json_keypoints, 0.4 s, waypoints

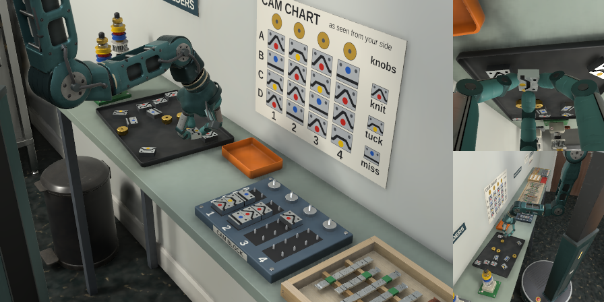R 286 293 51, -19 37 -91, -98 1 21, 21, tips 0 -22 152, 19 11 152, -11 6 148. Base. Camera 462 -976 729, -7 86 -50, 100 7 -1
{"arm": {"points": [309.3, 248.9, 160.1, 305.8, 293.3, 46.9, 266.2, 293.6, 55.5], "thumb": [0.0, -22.0, 151.7], "index": [18.7, 10.8, 151.8], "middle": [-10.6, 6.1, 148.3]}, "base": [0.0, 0.0, 0.000]}

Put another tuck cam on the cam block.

{"arm": {"points": [312.2, 243.4, 164.6, 299.6, 288.7, 53.8, 279.7, 289.5, 58.3], "thumb": [0.0, -8.8, 145.8], "index": [1.5, 0.7, 142.7], "middle": [-3.5, 1.8, 144.2]}, "base": [-0.3, 0.0, 0.000]}
